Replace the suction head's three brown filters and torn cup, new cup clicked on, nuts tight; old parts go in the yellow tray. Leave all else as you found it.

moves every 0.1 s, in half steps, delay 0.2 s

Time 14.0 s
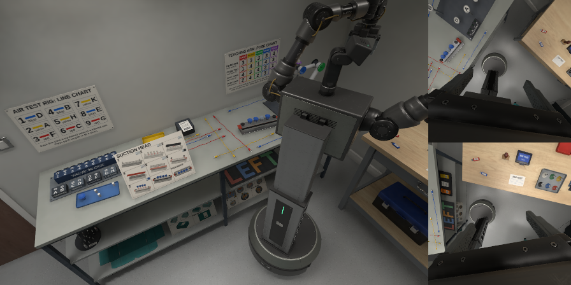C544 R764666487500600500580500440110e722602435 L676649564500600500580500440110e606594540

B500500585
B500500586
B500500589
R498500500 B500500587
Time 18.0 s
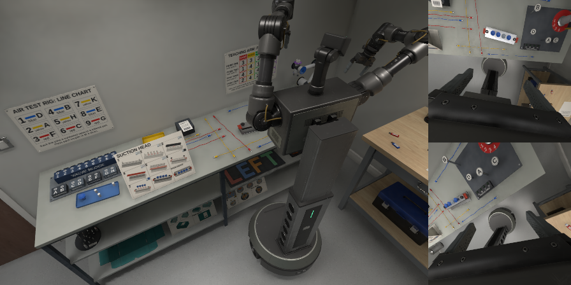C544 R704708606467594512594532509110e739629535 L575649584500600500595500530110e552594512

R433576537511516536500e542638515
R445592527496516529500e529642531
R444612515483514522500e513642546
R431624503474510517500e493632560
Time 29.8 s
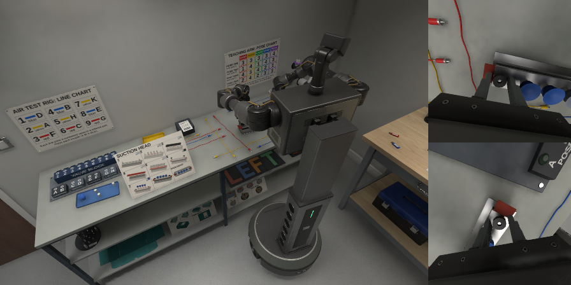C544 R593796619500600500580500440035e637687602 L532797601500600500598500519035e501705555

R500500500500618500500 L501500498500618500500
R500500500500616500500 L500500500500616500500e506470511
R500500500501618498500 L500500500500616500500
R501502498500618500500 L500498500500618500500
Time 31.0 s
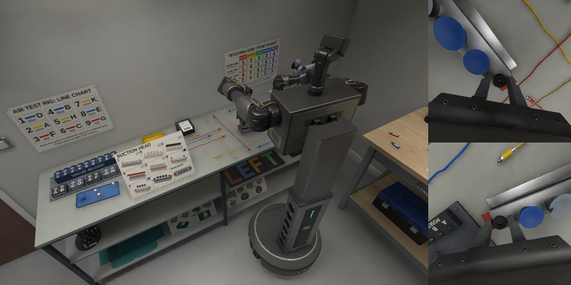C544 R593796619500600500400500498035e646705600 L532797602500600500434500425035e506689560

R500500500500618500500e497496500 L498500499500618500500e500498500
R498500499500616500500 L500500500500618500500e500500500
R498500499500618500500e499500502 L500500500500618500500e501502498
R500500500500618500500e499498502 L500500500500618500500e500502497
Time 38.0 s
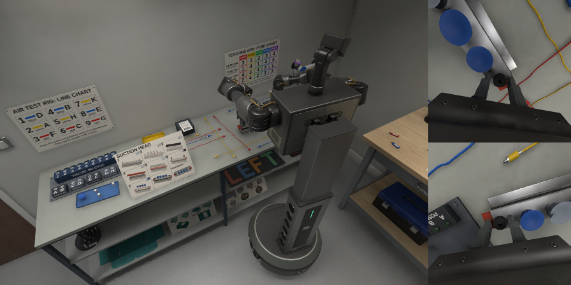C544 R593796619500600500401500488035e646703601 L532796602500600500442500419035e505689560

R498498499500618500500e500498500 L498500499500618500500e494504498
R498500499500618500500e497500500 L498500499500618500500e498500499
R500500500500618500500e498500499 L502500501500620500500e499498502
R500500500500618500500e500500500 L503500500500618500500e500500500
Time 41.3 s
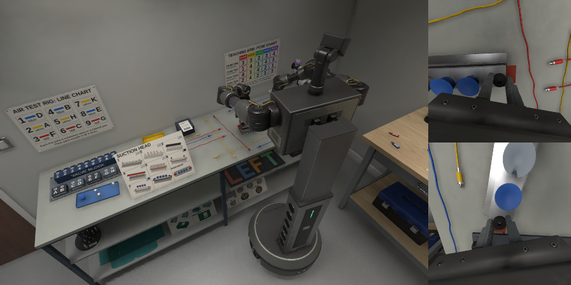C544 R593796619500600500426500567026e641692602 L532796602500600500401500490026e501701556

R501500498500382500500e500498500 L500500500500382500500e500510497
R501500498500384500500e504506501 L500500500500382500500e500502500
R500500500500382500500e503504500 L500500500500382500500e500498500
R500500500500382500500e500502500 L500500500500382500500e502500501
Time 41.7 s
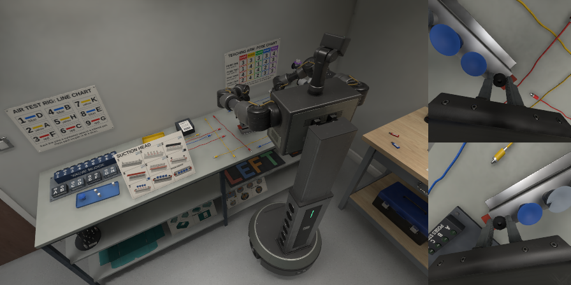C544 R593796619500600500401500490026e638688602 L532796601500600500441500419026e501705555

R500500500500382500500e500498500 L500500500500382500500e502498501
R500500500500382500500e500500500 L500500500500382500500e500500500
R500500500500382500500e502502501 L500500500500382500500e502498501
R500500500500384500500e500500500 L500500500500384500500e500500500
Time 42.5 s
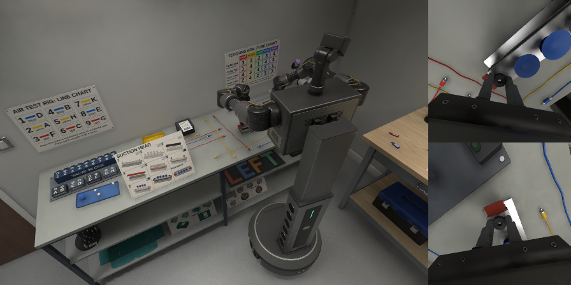C544 R593796619500600500520500402026e639688602 L532796601500600500586500449026e501705555

R501500498500388500515 L500500500500388500515
R501500498500428500509 L500500500500428500509e500502500
hold
hold
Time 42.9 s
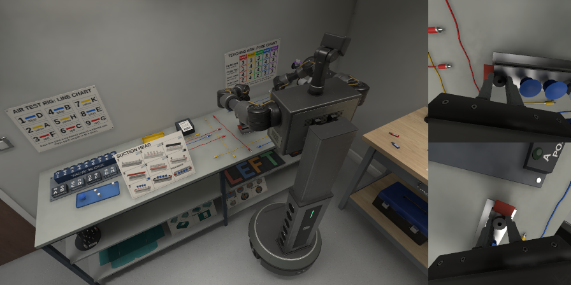C544 R593796619500600500583500444026e638687602 L532796601500600500597500524026e501705555

R500498500500500500500 L503500500500500500500
hold
hold
hold
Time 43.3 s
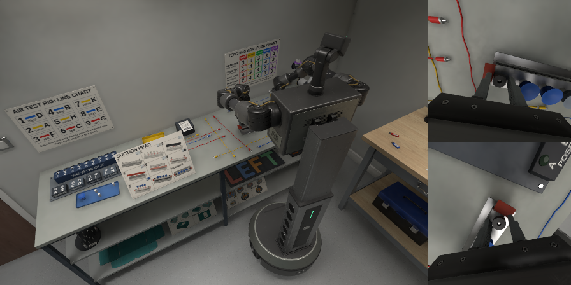C544 R593796619500600500586500449035e637686602 L532796602500600500595500530035e501705555

hold
R500500500500546500500 L500500500500546500500
R500500500500592500500 L500500500500592500500
R500500500500616500500 L500498500500616500500
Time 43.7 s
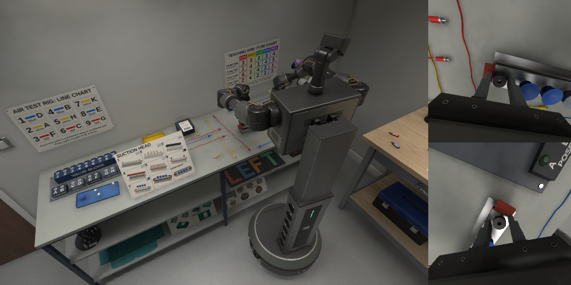C544 R593796619500600500585500447035e637686602 L532796602500600500596500528035e501705555

R502500501500618500500 L501498498500618500500
R501502498500618500500 L500498500500618500500e503468508
R500500500501618498500 L500500500500618500500
R500500500501618498500 L500500500500618500500
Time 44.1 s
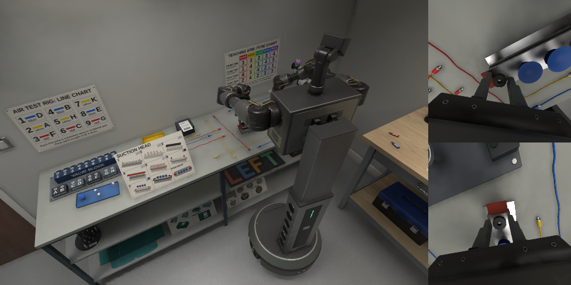C544 R593796619500600500521500402035e641691602 L532796601500600500587500450035e501701556

R500500500500618500500 L500500500500618500500
R500500500500618500500 L499498502500618500500e509466508
R500500500500616500500 L501500498500618500500
R501500498500618500500 L501498498500618500500
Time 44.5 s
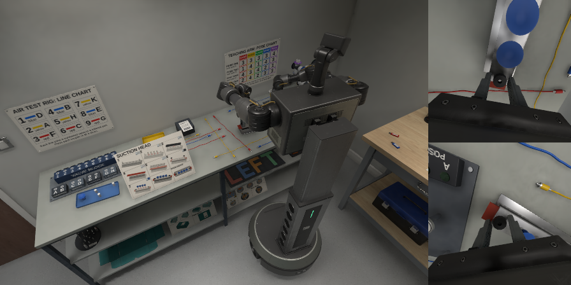C544 R593796619500600500442500419035e643698601 L532796602500600500522500402035e503695558

R501500498500618500500 L500498500500616500500
R498500499500618500500 L500500500500618500500
R498500499500616500500e500508497 L500500500500618500500e500490503
R500500500500618500500e499496502 L498500499500618500500e496502499
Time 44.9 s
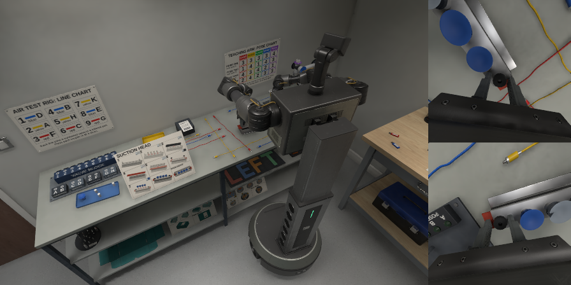C544 R593796619500600500401500488035e645703600 L532796602500600500442500418035e505689560

R500500500500618500500e499494502 L500500500500616500500e496502499
R500498500500618500500e497498500 L500500500500618500500e499496502
R500500500500618500500e497498500 L500500500500618500500e497498500
R500500500500618500500e498502499 L500498500500618500500e494502500
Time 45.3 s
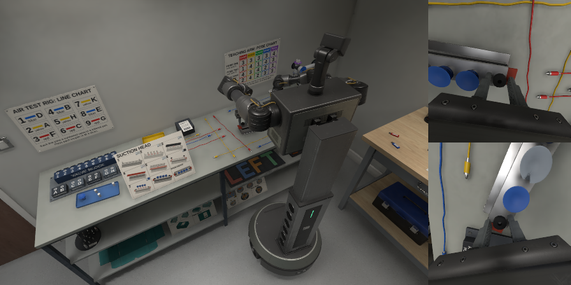C544 R593796619500600500424500565035e646704600 L532796601500600500401500488035e506688560

R500500500500618500500e497500500 L500500500500618500500e496506499
R501500498500618500500e500500500 L500500500500620500500e499500502
R498498499500618500500e500500500 L500500500500618500500e502500501
R501500498500620500500e500500500 L500498500500618500500e499500502
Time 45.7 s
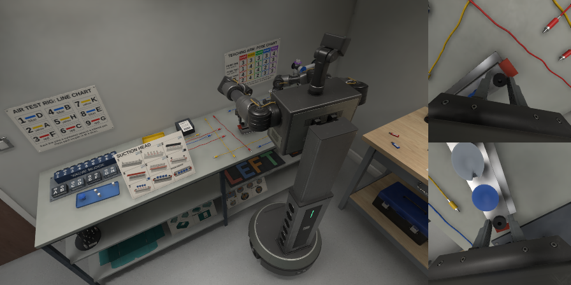C544 R593796619500600500497500600035e646704600 L532796602500600500424500565035e505688560

R500500500500618500500e500502500 L500500500500618500500e500502500
R500500500500616500500e500500500 L500500500500618500500e504496501
R500500500500610500500 L500500500500610500500
R500498500500572500500 L500498500500572500500
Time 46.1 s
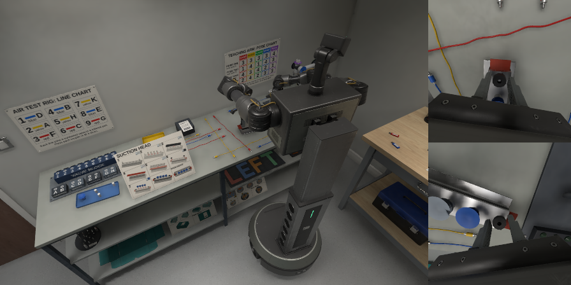C544 R593796619500600500572500569035e646704600 L532796602500600500497500600035e505688560

R501500498499530502500
hold
R498500499500500500487 L500500497500500500487
R498500499
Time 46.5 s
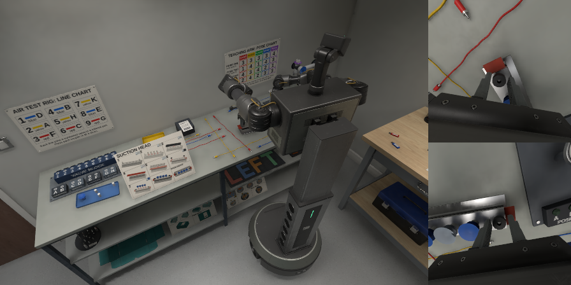C544 R593796619500600500595500533035e646706600 L532796602500600500539500592035e507686561

hold
hold
L500500500
hold
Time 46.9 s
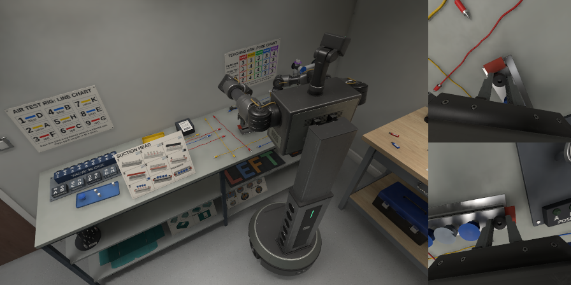C544 R593796619500600500594500533027e646706600 L532796601500600500539500592027e507686561

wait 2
R500500500500454500500e496484505 L500500500500454500500
R500500500500406500500 L500500500500408500500
R500500500500384500500 L500500500500384500500
R500500500500384500500 L500500500500382500500
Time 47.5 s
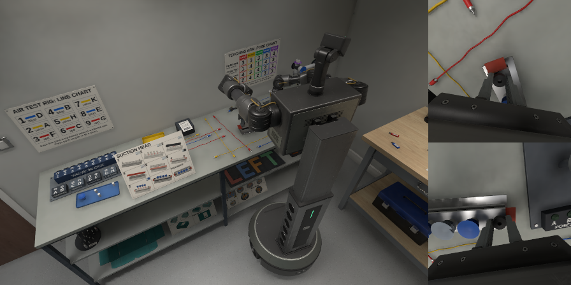C544 R593796619500600500586500552027e646705600 L532796601500600500519500598026e506687561

R500500500500382500500e488470505 L500500500500382500500
R500500500500380500500 L500500500500382500500
R500500500500382500500 L500500500500382500500
R500500500500384500500 L500500500500382500500
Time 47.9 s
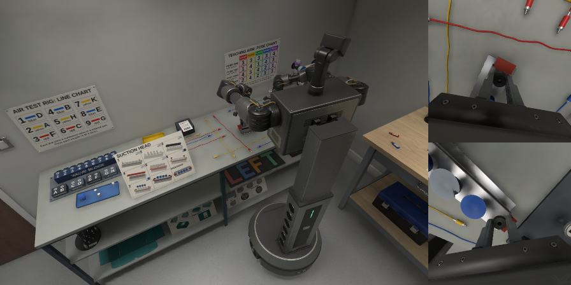C544 R593796619500600500519500598027e644699601 L532796602500600500441500580026e503693559

R500500500500382500500e483468501 L500500500500380500500
R500500500500382500500 L500500500500382500500
R501500498500382500500 L500500500500384500500
R501500498500382500500 L500500500500384500500
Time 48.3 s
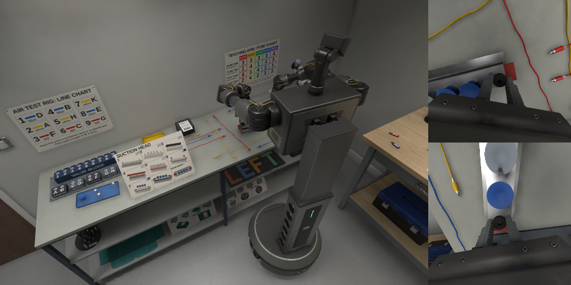C544 R593796619500600499441500581027e642693602 L532796602500600500400500510026e502699557

R501500498500382500500e490482499 L500500500500382500500
R501500498500382500500e496494499 L500500500500382500500e498512496
R501500498500382500500e500500500 L500500500500382500500e500496503
R501500498500382500500e500500500 L500500500502382501500
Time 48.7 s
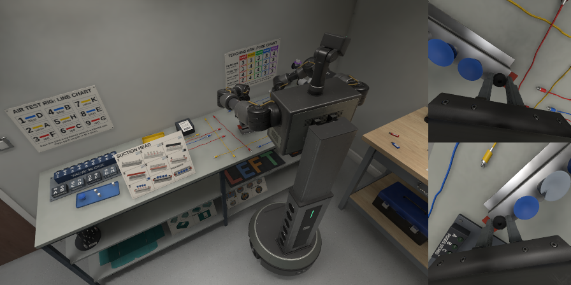C544 R593796619500600500401500510027e639688602 L532796602500600500426500433026e501705555

R501500498500382500500e500498500 L500500500502382501500e500500500
R501500498500382500500e503500500 L500500500500382500500e500500500
R501500498500382500500e504502501 L500500500500382500500e500498500
R501500498500382500500e503500500 L500500500500382500500e500500500
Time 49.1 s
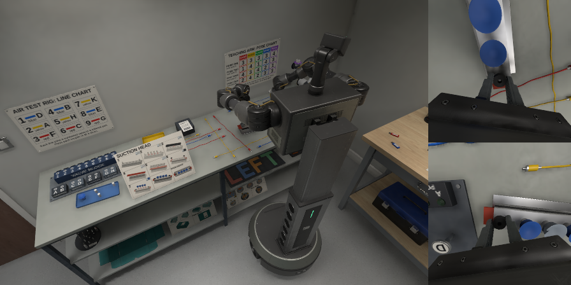C544 R593796619500600500425500433027e638688602 L532796601500600500499500400026e501705555

R501500498500384500500e502498501 L500500500500382500500e501504498
R501500498500384500500e503500500 L500500500500382500500e500500500
R501500498500382500500e503502500 L502500501500382500500e500500500
R501500498500382500500e502500501 L502500501500382500500e500498500
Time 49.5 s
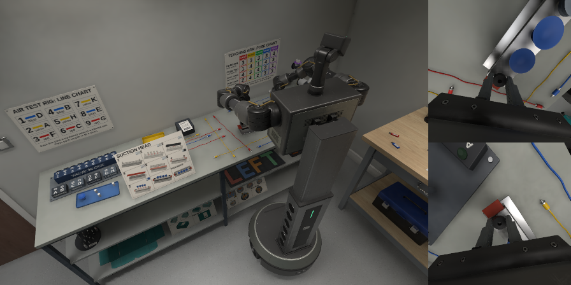C544 R593796619500600500499500400027e638688602 L532796601500600500573500432026e501705555

R501500498500384500500e500498500 L502500501500384500500e500498500
R501500498500390500515 L500500500500390500515e500500500
R503500500500428500508 L500500500500428500508
R502500501500470500500 L500500500500470500500
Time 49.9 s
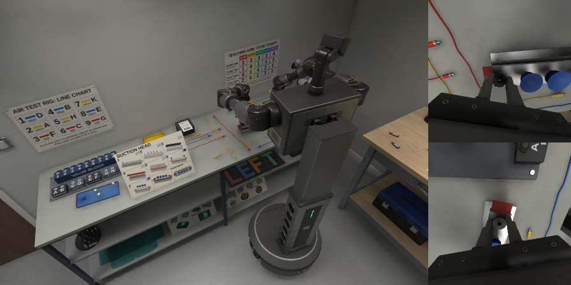C544 R593796619500600500573500431027e638687602 L532796601500600500600500508026e501705555

R499498502
hold
hold
hold
hold
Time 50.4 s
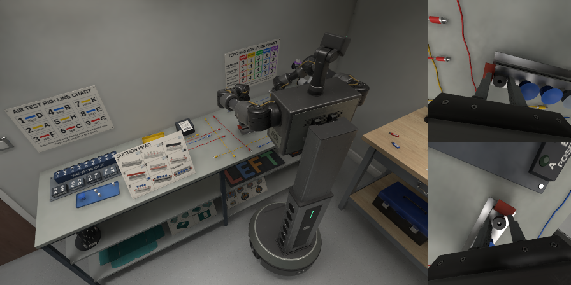C544 R593796619500600500586500449035e637686602 L532796601500600500595500530034e501705555

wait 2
R500500500500546500500 L500500500500546500500
R500500500500592500500 L500500500500590500500
R501500498500616500500 L500498500500614500500
R503500500500616500500 L501498498500616500500e502468510
R501500498500616500500 L501500498500618500500
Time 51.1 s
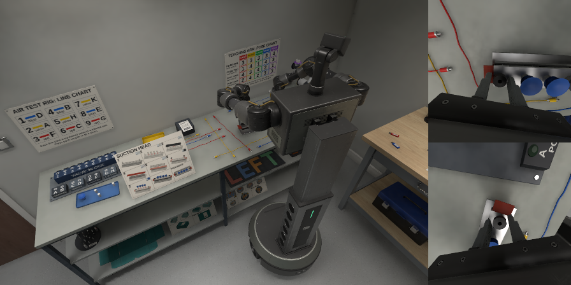C544 R593796619500600500567500426035e639688602 L532796601500600500600500500034e501704555

R500500500500616500500 L500500500500616500500
R500500500500616500500 L500498500501616498500
R498500499500616500500 L500498500501616498500
R498500499500614500500 L498500499500614500500e508468507
